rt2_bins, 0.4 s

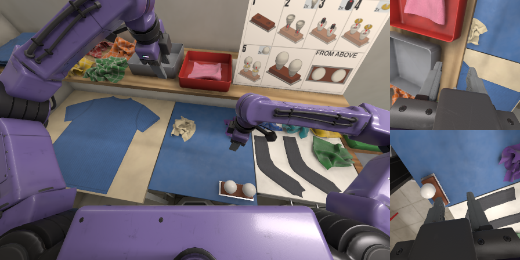R 365 -164 283, -1 -1 -100, 93 -37 0, 42. L 521 103 516, 38 -6 -92, -91 16 -39, 45. Base. Head 0 57. Camera 120 0 765, 54 0 -84, 0 -100 0

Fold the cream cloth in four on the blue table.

0 130 138 114 129 127 117 159 94 165 103 133 156 125 133 128 128 128 128 128
